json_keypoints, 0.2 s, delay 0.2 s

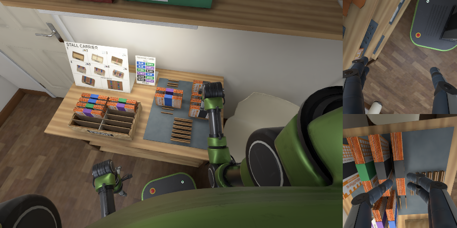R 485 -311 162, 0 0 -100, -91 41 0, 29, tips 0 -24 145, 12 23 146, -12 23 147. L 225 238 -15, 17 2 -99, -98 -10 -17, 126, tips 0 75 145, 12 -74 147, -12 -74 147. Base. Head -15 62. Camera 95 -13 904, 45 -12 -89, -26 -97 0
{"right": {"points": [484.9, -310.3, 282.4, 507.6, -321.1, 162.5, 462.6, -300.7, 162.3], "thumb": [0.0, -23.8, 145.4], "index": [11.5, 22.7, 146.4], "middle": [-11.5, 22.7, 146.7]}, "left": {"points": [204.0, 235.6, 103.7, 152.9, 230.5, -27.1, 296.1, 245.0, -2.0], "thumb": [0.0, 75.2, 145.4], "index": [11.5, -74.1, 146.5], "middle": [-11.5, -74.1, 146.5]}, "base": [0.0, 0.0, 0.000], "head": [-0.263, 1.085]}

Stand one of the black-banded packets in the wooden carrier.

{"right": {"points": [483.5, -313.1, 282.2, 506.5, -323.7, 162.3, 461.3, -303.2, 162.1], "thumb": [0.0, -24.0, 145.4], "index": [11.5, 22.3, 146.3], "middle": [-11.5, 22.8, 146.6]}, "left": {"points": [202.7, 233.3, 104.6, 151.8, 228.3, -26.2, 294.9, 242.7, -1.0]}, "base": [-0.2, -0.5, 0.000]}
